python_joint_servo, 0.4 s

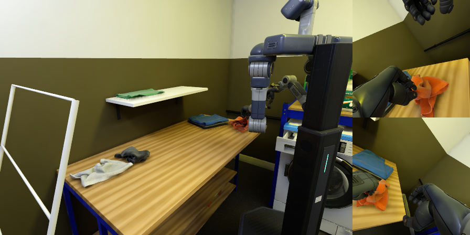R joints 7 -5 -3 134 0 -77 0, 417 -218 1053, 24 -1 -97, 97 -7 24, 42, tips 15 18 124, 21 75 125, 4 75 125, -12 76 121, -28 78 110. L joints -58 6 13 89 -40 -42 44, 474 -87 929, 42 -13 -90, -86 27 -44, 0, tips 15 -35 125, 21 -51 126, 4 -50 125, -13 -47 122, -28 -49 109. Torso joints 700. Base. Camera -669 957 1354, 90 -34 -28, -36 -93 -3
right.servo_j([0.127, -0.092, -0.058, 2.337, -0.002, -1.351, -0.002])
right.gripper.move(0.042)
right.move_thumb(0.015, 0.018, 0.124)
right.move_index(0.021, 0.075, 0.125)
right.move_middle(0.004, 0.075, 0.125)
right.move_ring(-0.012, 0.076, 0.121)
right.move_little(-0.028, 0.078, 0.110)
left.servo_j([-1.015, 0.110, 0.225, 1.549, -0.700, -0.728, 0.774])
left.gripper.move(0.000)
left.move_thumb(0.015, -0.035, 0.125)
left.move_index(0.021, -0.051, 0.126)
left.move_middle(0.004, -0.050, 0.125)
left.move_ring(-0.013, -0.047, 0.122)
left.move_little(-0.028, -0.049, 0.109)
torso.move(0.700)
base.move(0.000, 0.000, 0.000)

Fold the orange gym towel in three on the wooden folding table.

right.move_index(0.021, 0.076, 0.126)
right.move_little(-0.028, 0.078, 0.109)
left.servo_j([-0.999, 0.096, 0.215, 1.735, -0.644, -0.836, 0.663])
left.move_thumb(0.019, -0.068, 0.111)
left.move_index(0.019, -0.031, 0.117)
left.move_middle(0.005, -0.041, 0.121)
